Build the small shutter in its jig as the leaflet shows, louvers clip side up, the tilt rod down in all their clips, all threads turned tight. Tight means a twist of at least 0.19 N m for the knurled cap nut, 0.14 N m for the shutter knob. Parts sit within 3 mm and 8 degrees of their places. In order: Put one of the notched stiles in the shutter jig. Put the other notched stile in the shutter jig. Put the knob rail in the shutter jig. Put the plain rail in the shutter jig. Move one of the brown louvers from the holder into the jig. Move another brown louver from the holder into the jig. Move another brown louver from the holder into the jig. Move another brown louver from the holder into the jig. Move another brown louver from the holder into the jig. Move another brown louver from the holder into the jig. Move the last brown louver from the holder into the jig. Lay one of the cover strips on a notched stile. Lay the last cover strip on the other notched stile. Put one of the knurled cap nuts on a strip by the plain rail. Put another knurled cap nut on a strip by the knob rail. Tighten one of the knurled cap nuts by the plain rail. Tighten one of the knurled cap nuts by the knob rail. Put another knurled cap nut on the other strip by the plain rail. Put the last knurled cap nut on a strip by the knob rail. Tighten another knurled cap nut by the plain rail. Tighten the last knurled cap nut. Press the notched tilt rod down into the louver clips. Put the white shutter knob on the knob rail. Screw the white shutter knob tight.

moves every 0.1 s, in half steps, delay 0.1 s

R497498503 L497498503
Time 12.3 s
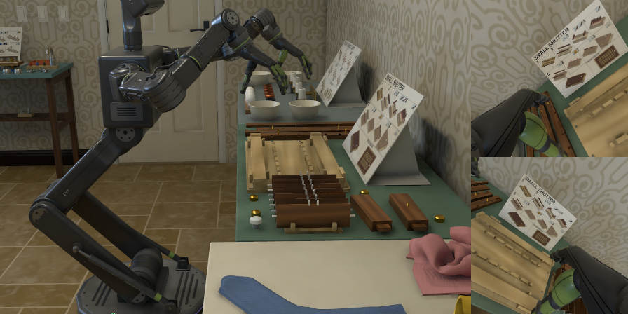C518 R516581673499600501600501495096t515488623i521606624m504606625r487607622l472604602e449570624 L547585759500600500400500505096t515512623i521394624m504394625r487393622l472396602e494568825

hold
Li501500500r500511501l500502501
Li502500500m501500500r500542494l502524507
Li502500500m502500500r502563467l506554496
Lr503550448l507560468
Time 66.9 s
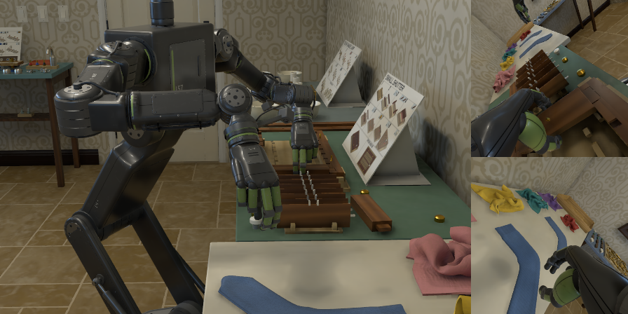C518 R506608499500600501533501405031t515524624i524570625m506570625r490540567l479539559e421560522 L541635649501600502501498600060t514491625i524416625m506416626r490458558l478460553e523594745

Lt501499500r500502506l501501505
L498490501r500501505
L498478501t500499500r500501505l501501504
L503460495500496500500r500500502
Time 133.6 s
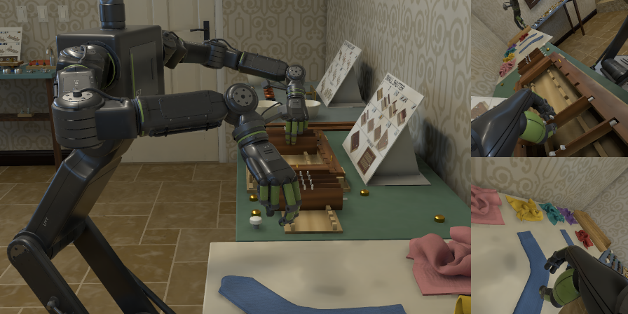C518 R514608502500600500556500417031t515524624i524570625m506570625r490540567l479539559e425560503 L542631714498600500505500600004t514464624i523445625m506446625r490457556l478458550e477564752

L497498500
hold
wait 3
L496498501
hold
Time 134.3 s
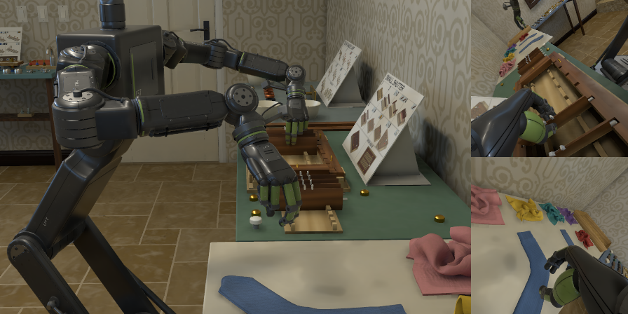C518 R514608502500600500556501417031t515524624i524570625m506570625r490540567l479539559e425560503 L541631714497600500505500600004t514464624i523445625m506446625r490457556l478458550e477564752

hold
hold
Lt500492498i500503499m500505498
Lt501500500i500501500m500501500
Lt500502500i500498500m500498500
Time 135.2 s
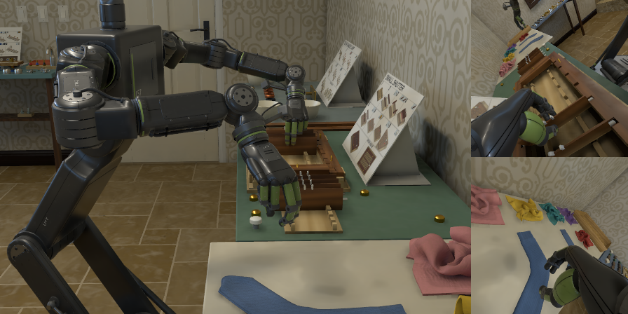C518 R514608502500600500556501417031t515524624i524570625m506570625r490540567l479539559e425560503 L541631714497600500505500600012t514469624i523442625m506442625r490457556l478458550e477564752

Lm500497500r500502507l501502505
L500490500r500501505l501503505
L500478500r500500502l501501506
L497456500r500500502
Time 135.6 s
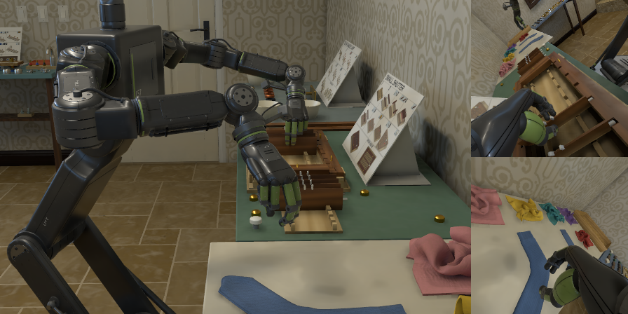C518 R514608502500600500556501417031t515524624i524570625m506570625r490540567l479539559e425560503 L541630714497600500505500600014t514468624i523439625m506439625r490459562l479461555e477563752

L497434500l500500503
L499422486t501500500r500500502
L499426457r500500502l500500501
L498444430r500500502
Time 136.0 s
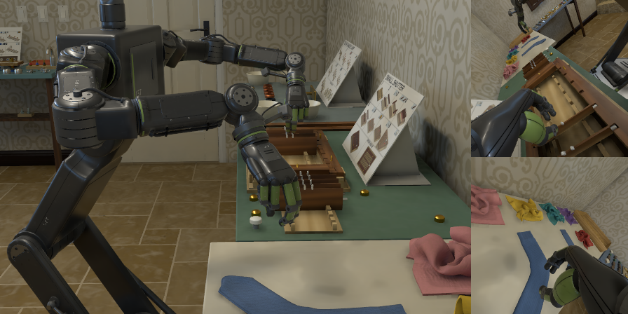C518 R514608503500600500556500417031t515524624i524570625m506570625r490540567l479539559e425560503 L541616711498600500505500600014t515468624i523439625m506439625r490459564l478461559e476560753

L497474407
L499492396r500501501
L499498396500498497500
L497498397e536514471
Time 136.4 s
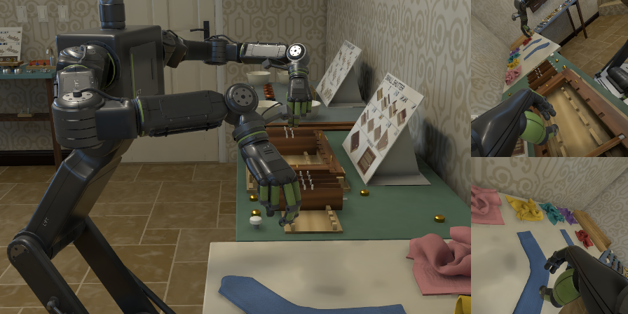C518 R514608502500600500556501417031t515524624i524570625m506570625r490540567l479539559e425560503 L542611691498600501504499600014t515468624i523439625m506439625r490460566l478461559e483563749

L495498398e541514465
L497496397e544514459
L499498396
L497498397499498498500
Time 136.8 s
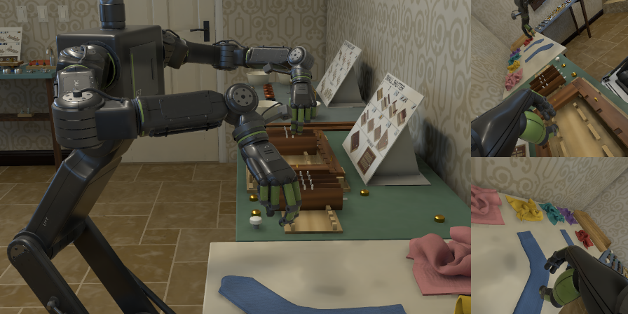C518 R514608502500600500556501417031t515524624i524570625m506570625r490540567l479539559e425560503 L542611668499600501504499600014t515468624i523439625m506439625r490460566l478461559e492566740

L497498397
L498496399
L497498397
L497498397
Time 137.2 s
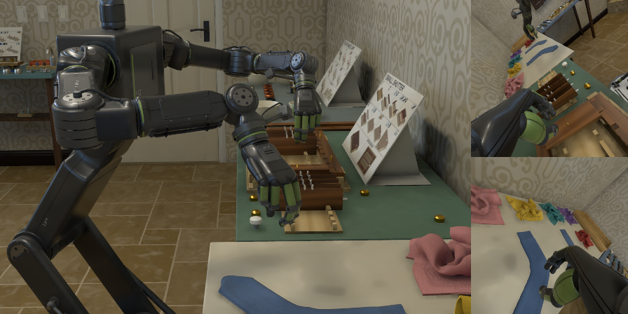C518 R514608502500600500556501417031t515524624i524570625m506570625r490540567l479539559e425560502 L542611645499600501503499600014t515468624i523439625m506439625r490460566l478461559e502570726

L498498399500498497500e538504426
L498498399e534500424
L497496397e530500419
L497500400
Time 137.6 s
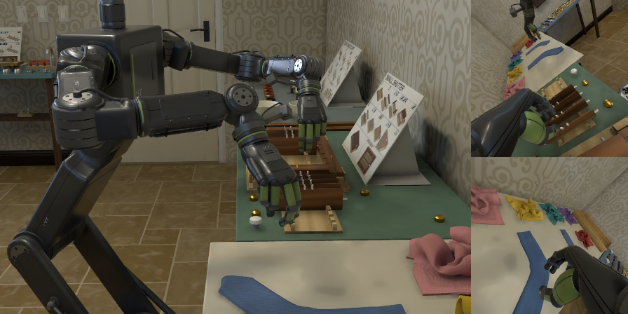C518 R514608502500600500556501417031t515524624i524570625m506570625r490540567l479539559e425560502 L542611625499600501502499600014t515468624i523439625m506439625r490460566l478461559e508571713

L497506400
L497524420499498498500
L497546451
L499552480
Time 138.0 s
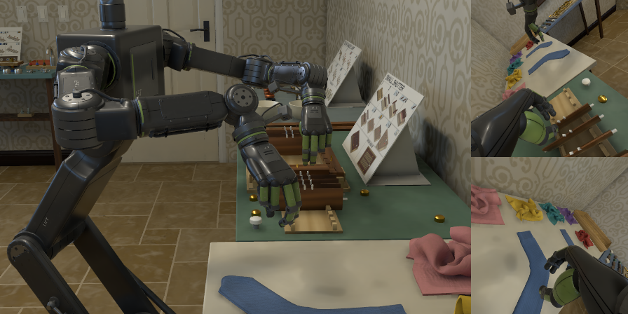C518 R514608502500600501556501417031t515524624i524570625m506570625r490540567l479539559e424560502 L542613604499600501502499600014t515468624i523439625m506438625r490460566l478461559e513572695

L499540496
L498522504499500498500
L497508503
hold
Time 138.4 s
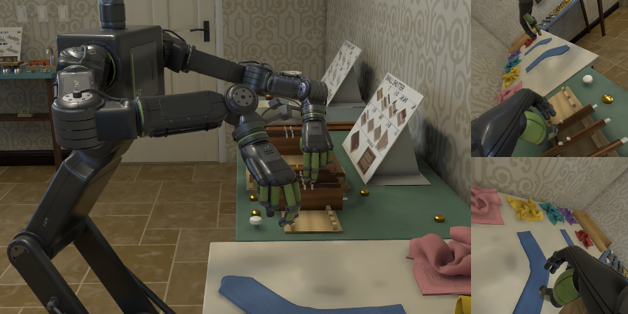C518 R514608502500600501556501417031t515524624i524570625m506570625r490540567l479539559e424560502 L542623601500600501501499600014t515468624i523439625m506438625r490460566l478461559e512577692

hold
hold
hold
hold
L499496506
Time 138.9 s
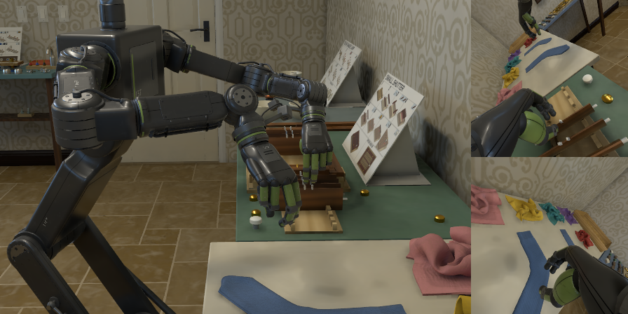C518 R514608502500600501556501417031t515524624i524570625m506570625r490540567l479539559e424560502 L542623601500600501501499600014t515468624i523439625m506438625r490460566l478461559e512577692

hold
hold
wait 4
L500502503
L501508502
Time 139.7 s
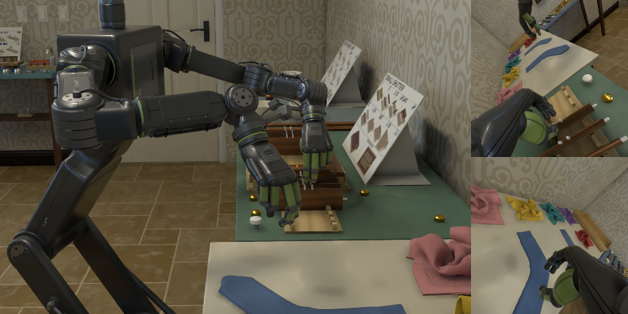C518 R514608502500600501556501417031t515524624i524570625m506570625r490540567l479539559e424560502 L542623601500600501501499600014t515468624i523439625m506438625r490460566l478461559e512577692

L500516503
L500522503
L498524501
L497524503
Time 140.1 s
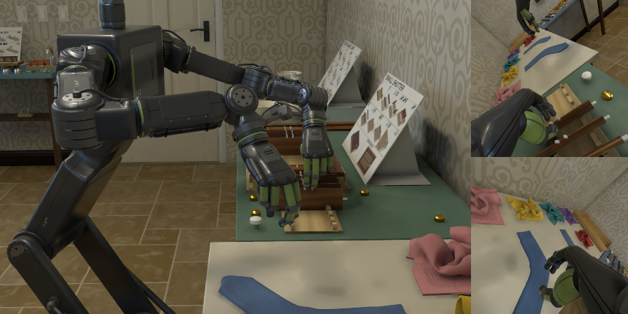C518 R514608502500600501556501417031t515524624i524570625m506570625r490540567l479539559e424560502 L543627601500600501501499600014t515468624i523439625m506438625r490460566l478461559e511578692

L497524503
L500524503
L498518501
L500510503
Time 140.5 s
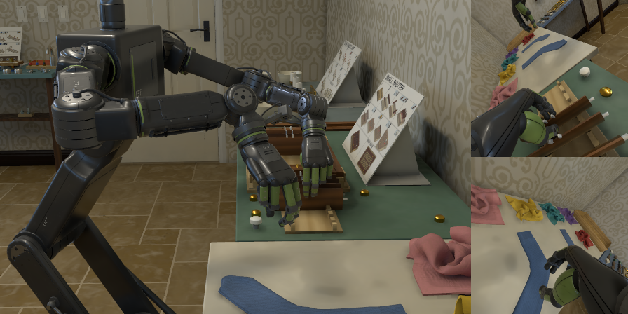C518 R514608502500600501556501417031t515524624i524570625m506570625r490540567l479539559e424560502 L543633601500600501501499600014t515468624i523439625m506438625r490460566l478461559e510581691

hold
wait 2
Lt500495500i500505500m501504500
hold
Lt500495500i500505500m500505500
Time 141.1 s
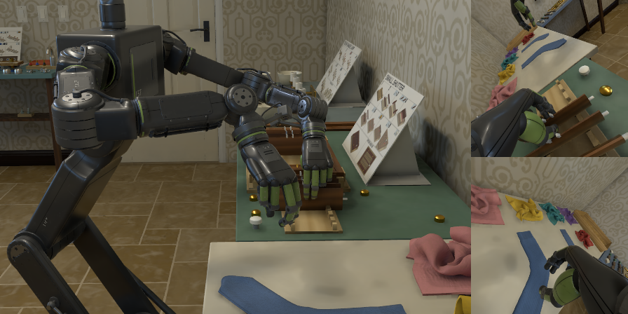C518 R514608502500600501556501417031t515524624i524570625m506570625r490540567l479539559e424560502 L543634601500600501501499600013t515467624i523440625m506439625r490460566l478461559e510582691

Lt500499500i500502500m500505500
Lm499500500
Lt500492497i499504498m500502498
Lt501484494i499506497m500504497r500500497l500500497
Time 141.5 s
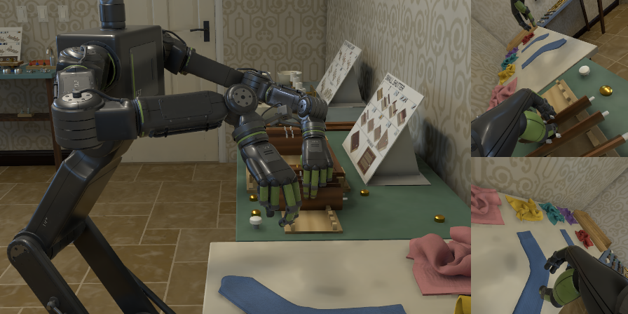C518 R514608502500600501556501417031t515524624i524570625m506570625r490540567l479539559e424560502 L543634601500600501501499600007t515465625i524443626m506443625r490460566l478461559e510582691

Lt502481493i499509496m500507496l501500497
L498490501t502483494m499508497r500500497e504490499
L497476503i498509497r500500497l501499498
L497454503l501499498
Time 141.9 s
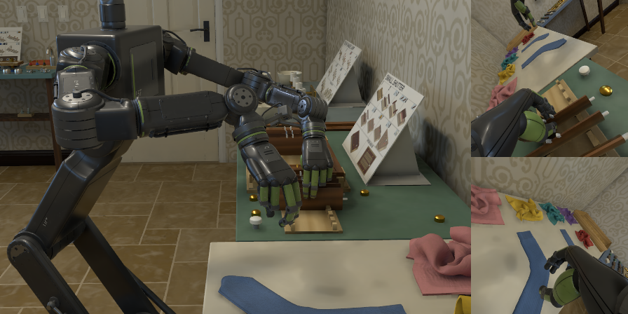C518 R514608502500600501556501417031t515524624i524570625m506570625r490540567l479539559e424560502 L543632601500600501501499600004t515462624i524444625m506443625r490460563l479461556e511580691

L498432501r500500497l500500498
L499414508r500500497l500500498
L499406521
L498422548r500499498l500499498
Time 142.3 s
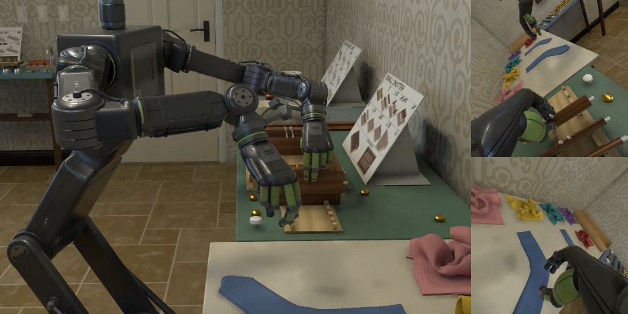C518 R514608502500600501556501417031t515524624i524570625m506570625r490540567l479539559e424560502 L543617602500600500501500600004t515463624i524444625m506443625r490460559l479460553e513573694

L498454581e494478569
L500484602e484488585
L499494611r499499499l500499499
L498498609
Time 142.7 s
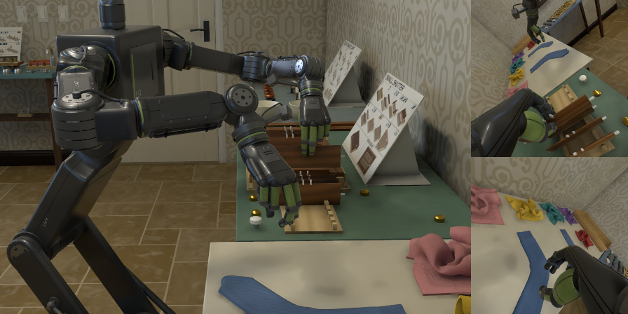C518 R514608502500600501556501417031t515524624i524570625m506570625r490540567l479539559e424560502 L542609620501600500501500600004t515463624i524444625m506443625r490459558l479459552e509570712

L500500608500500503500
L500500608r500499499
L500498608
L500498608501502502500
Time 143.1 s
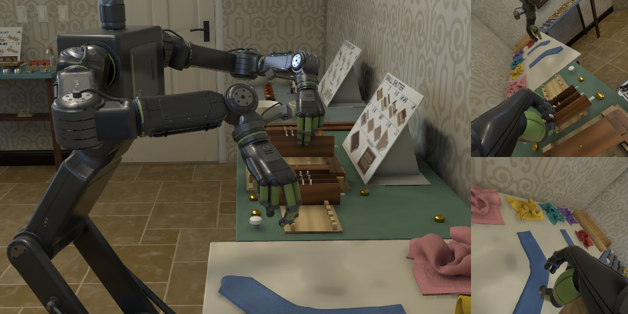C518 R514608502500600501556501417031t515524624i524570625m506570625r490540567l479539559e424560502 L542609644500600500501500600004t515463624i524444625m506443625r490458556l478458551e500569729

L500500608e458482559
L498498607500500503500e457478555
L498498607
L498500607501500502500
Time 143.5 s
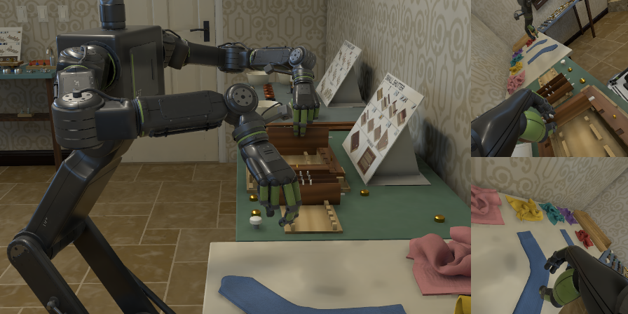C518 R514608502500600501556501417031t515524624i524570625m506570625r490540567l479539559e424560502 L542609665499600500502500600004t515463624i524444625m506443625r490458556l478458551e492566740

L500498608
L500500605501500502500
L499506604
L499524588501500502500
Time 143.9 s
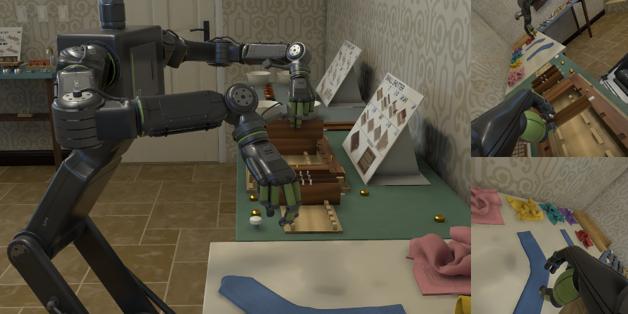C518 R514608502500600500556501417031t515524624i524570625m506570625r490540567l479539559e425560503 L542609691498600500502500600004t515463624i524444625m506443625r490458556l478458551e480561750

L499546557
L498552527
L499542508
L497524500
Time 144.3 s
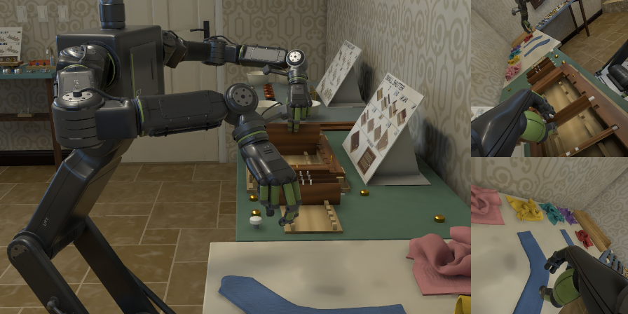C518 R514608503500600500556501417031t515524624i524570625m506570625r490540567l479539559e425560503 L542619702497600501502499600004t515463624i524444625m506443625r490458556l478458551e478563751

hold
hold
hold
hold
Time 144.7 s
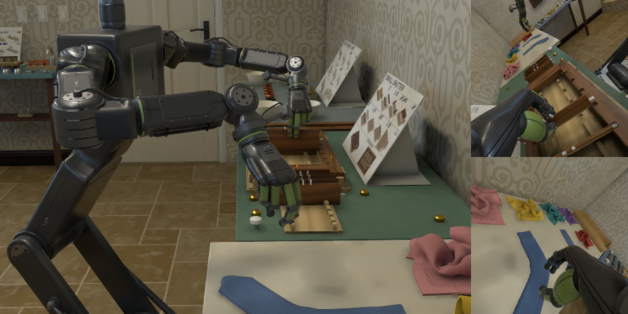C518 R514608502500600500556501417031t515524624i524570625m506570625r490540567l479539559e425560503 L542621702497600501502499600004t515463624i524444625m506443625r490458556l478458551e478563751

hold
hold
L497498497
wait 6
L497502500
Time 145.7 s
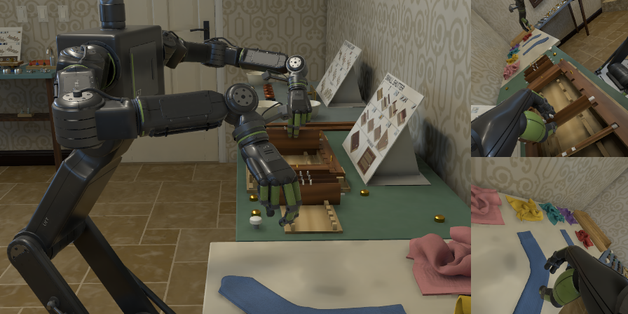C518 R514608502500600500556501417031t515524624i524570625m506570625r490540567l479539559e425560503 L542621702497600501502499600004t515463624i524444625m506443625r490458556l478458551e478563751

L497504500
L499504498
L499504498
L497506500
